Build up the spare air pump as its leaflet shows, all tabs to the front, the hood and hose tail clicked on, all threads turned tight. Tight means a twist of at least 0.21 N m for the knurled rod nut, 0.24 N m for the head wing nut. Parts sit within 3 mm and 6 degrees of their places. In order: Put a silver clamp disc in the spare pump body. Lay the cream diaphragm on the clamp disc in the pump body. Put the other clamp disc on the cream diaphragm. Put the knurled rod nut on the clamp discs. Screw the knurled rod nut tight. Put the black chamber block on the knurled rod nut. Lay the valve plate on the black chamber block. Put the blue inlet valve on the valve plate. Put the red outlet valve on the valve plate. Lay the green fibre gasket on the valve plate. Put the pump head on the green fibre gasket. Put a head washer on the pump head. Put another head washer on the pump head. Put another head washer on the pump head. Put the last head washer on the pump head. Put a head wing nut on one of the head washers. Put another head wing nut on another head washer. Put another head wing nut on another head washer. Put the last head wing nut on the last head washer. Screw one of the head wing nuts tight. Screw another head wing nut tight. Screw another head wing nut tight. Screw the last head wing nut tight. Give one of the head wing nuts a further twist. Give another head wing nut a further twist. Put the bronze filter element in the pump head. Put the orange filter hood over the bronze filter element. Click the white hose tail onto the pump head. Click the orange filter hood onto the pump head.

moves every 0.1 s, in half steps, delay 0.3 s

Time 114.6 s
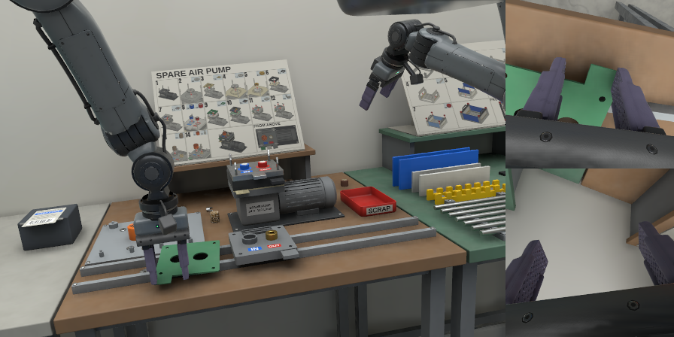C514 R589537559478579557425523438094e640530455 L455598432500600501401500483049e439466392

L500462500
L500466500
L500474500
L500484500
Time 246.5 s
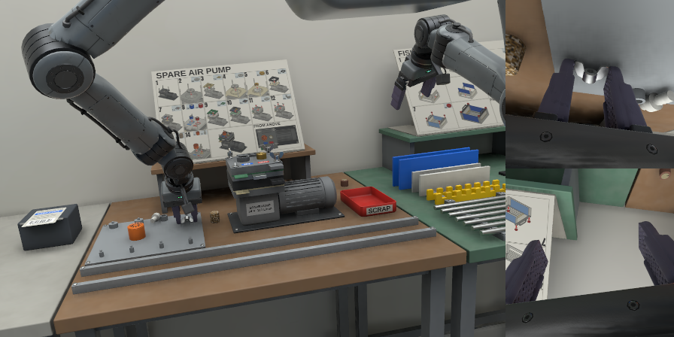C514 R611537545498579561409523466094e624530429 L450600516494586551401500488033e425495426

L502494499
L502484499499500498500
L500472497490500498500
L497466497477500498500
L501472502462498496500e494488555
L501484504451496492500e506498590
L498492507448494492500e520510604
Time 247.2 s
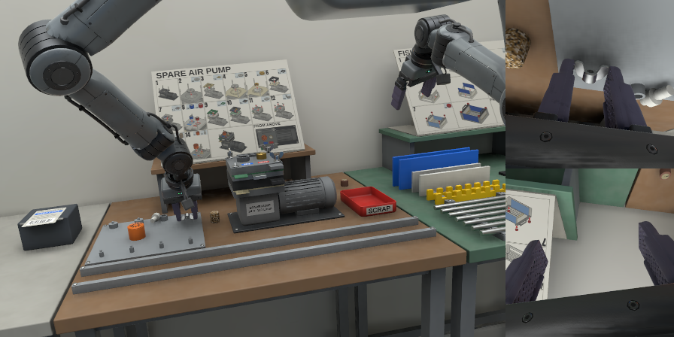C514 R611537545498579561409523466094e624530429 L451598516495587550401501488033e423492426

L497504505451494495500
L500510503461496497500
L504512502479498497500
L502510499
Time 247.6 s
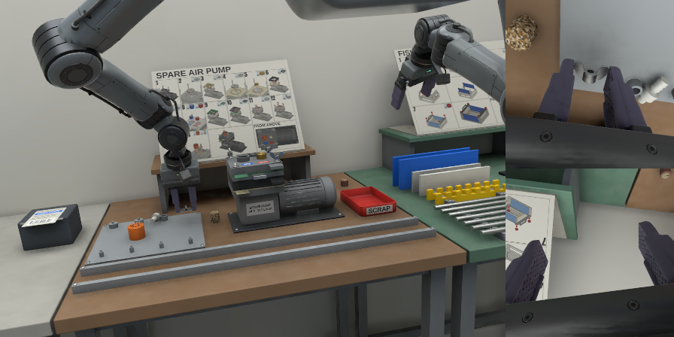C514 R611537545498579561409523467094e624530429 L451593517499598518401501485033e424492442

L500506497498500501500
hold
hold
hold
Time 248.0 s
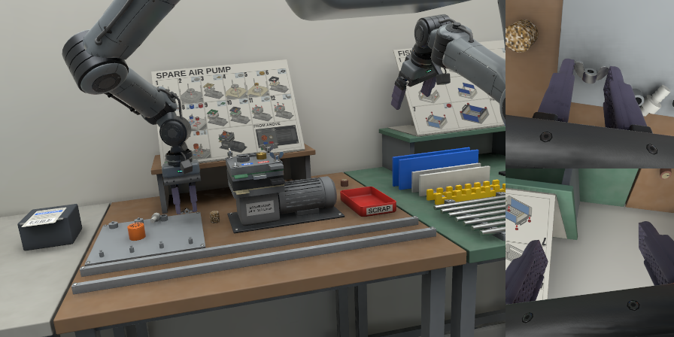C514 R611537545498579561409523466094e624530430 L451595517500600500401500483033e430495453

L499506498
L500514500
L500520500
L500522500
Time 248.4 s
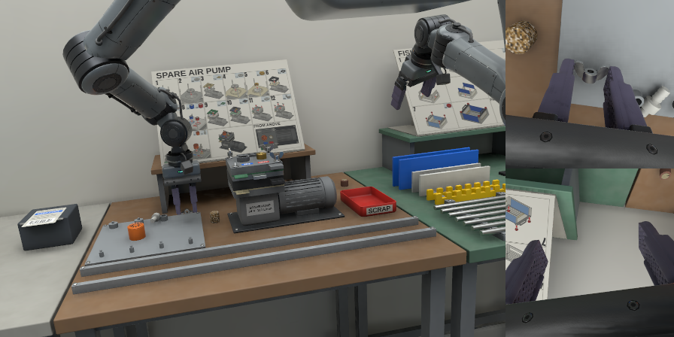C514 R611537545498579561409523466094e624530429 L451595517500600500401500483033e430496453

L500518500
L500510500
L500504500
hold
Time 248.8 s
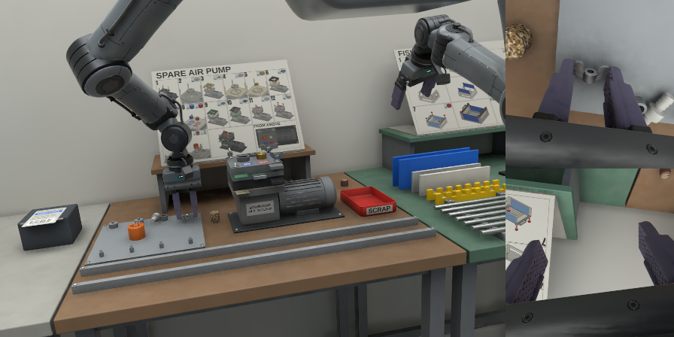C514 R611537545498579561409523466094e624530429 L451599517500600500401500483033e432497453

hold
L500500500500500500510
hold
hold
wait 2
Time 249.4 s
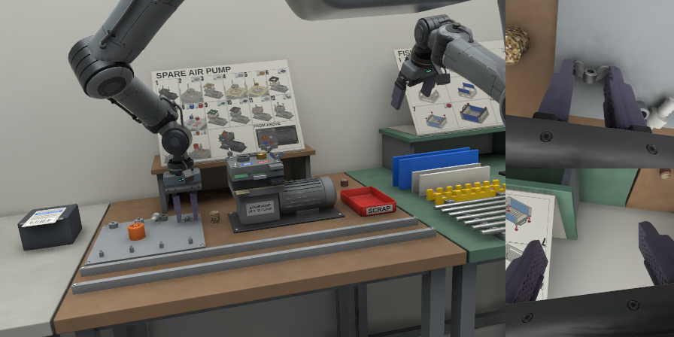C514 R611537545498579561409523466094e624530429 L451601517500600500401500483033e432498453

hold
hold
hold
L500492500500500500506
